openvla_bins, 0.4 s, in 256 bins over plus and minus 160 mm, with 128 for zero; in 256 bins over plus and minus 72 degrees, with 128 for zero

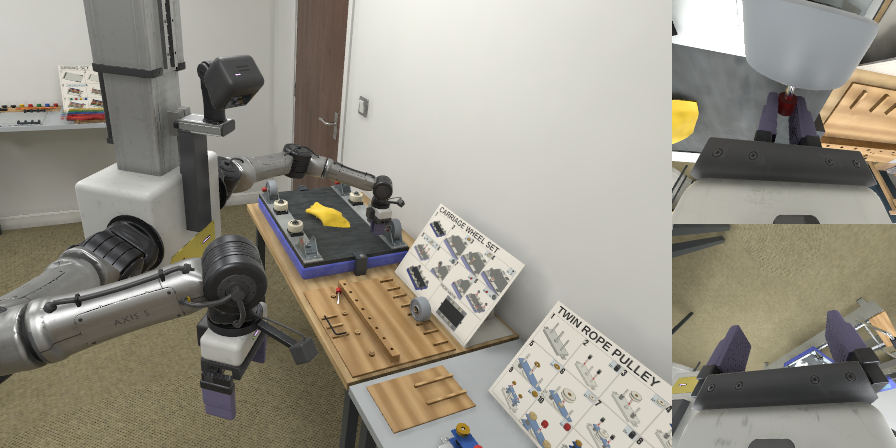R -135 212 643, -7 89 46, -24 43 -87, 94. L 154 23 1756, -8 88 46, 38 45 -80, 17. Base. Camera 932, 7 -88 -46

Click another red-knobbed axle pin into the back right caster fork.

128 128 128 128 128 128 255 128 128 128 128 128 128 82 128 128 128
